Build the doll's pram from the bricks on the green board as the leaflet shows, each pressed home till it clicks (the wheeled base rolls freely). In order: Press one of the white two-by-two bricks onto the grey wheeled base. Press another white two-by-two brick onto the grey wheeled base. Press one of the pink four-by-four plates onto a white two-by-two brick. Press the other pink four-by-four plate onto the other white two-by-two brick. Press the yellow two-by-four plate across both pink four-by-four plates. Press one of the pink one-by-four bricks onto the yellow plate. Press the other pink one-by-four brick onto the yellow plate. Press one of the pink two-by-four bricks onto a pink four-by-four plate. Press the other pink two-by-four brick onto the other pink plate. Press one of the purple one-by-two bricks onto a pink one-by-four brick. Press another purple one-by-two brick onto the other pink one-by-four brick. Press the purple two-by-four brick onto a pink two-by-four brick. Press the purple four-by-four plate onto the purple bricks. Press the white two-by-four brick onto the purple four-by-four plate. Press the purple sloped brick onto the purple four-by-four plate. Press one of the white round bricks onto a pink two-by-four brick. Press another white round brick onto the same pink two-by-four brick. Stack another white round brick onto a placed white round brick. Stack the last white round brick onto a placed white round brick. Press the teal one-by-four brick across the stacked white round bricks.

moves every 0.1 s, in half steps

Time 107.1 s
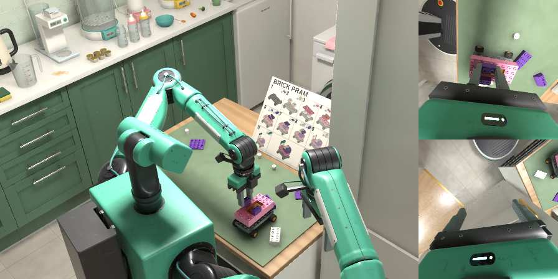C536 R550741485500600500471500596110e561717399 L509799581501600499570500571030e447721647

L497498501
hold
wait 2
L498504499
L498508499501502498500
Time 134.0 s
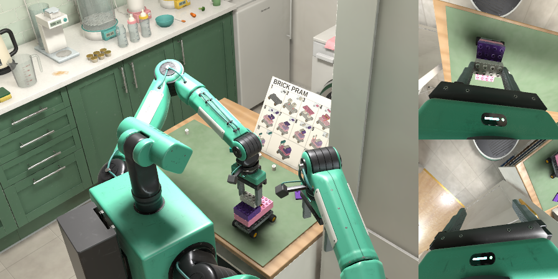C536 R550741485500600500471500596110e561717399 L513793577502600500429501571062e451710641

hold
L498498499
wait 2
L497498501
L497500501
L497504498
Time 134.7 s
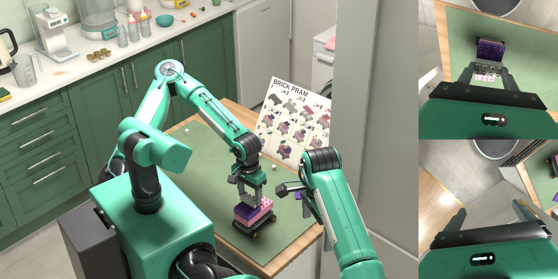C536 R550741485500600500471500596110e561717398 L513793577502600500429501571062e451710641

L497506498
L497506501
L497506501
L496506500
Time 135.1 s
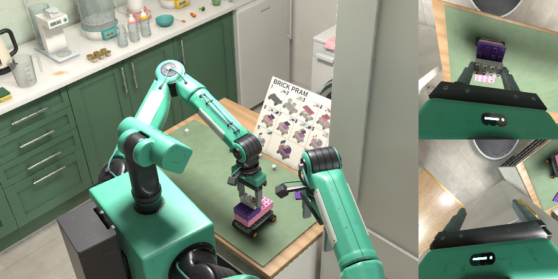C536 R550741485500600500471500596110e561717398 L513794577502600500429501571062e451711641

L496510500
L497514501
L497520501501498503500
L496526502
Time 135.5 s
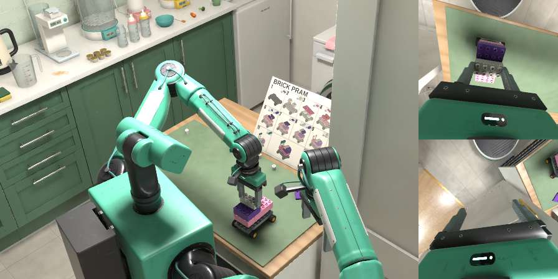C536 R550741485500600500471500596110e561717399 L513794577502600500429501570062e452711641

L496528502502500501500
hold
hold
L497514501
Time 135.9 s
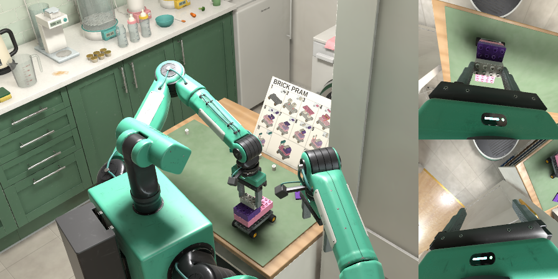C536 R550741485500600500471500596110e561717399 L513794577502600500429501571062e452711641

L497500501501500498500
L497496501
L496492500500500500500
L495492497
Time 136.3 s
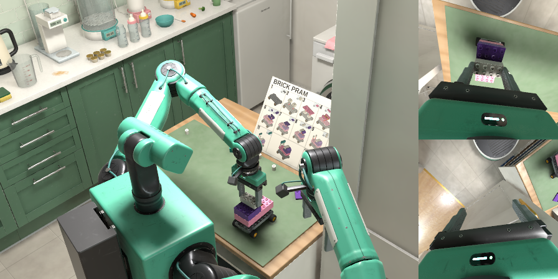C536 R550741485500600500471500596110e561717399 L513793577502600501429501571062e451711641

L495494497
hold
L497498501
hold
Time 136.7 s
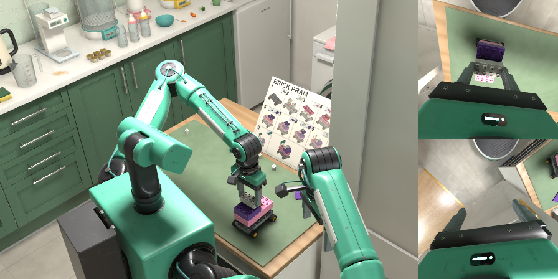C536 R550741485500600500471500596110e561717399 L513793577502600501429501571062e451710641

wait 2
L499500502
L501502503
L499504502
L498506499
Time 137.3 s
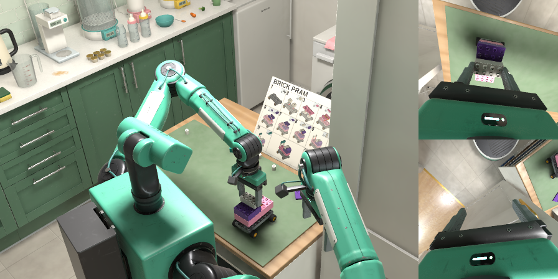C536 R550741485500600500471500596110e561717399 L513794577502600501429501571062e451711641

L498506499
L497506501
L497510501
L496516500
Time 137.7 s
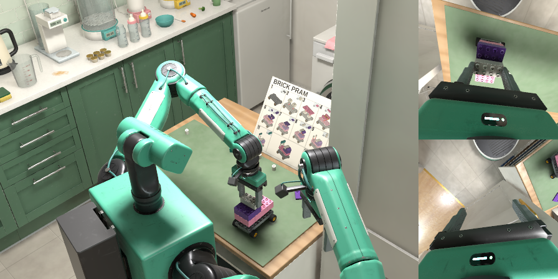C536 R550741485500600500471500596110e561717399 L513794577502600501429501571062e452711641

L495522501499500502500
L496526502e508506498
Le508506498
L495522501
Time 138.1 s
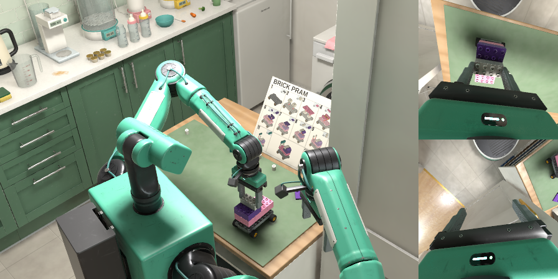C536 R550741485500600500471500596110e561717399 L513795577502600501429501571062e452711641

hold
hold
hold
L497510501
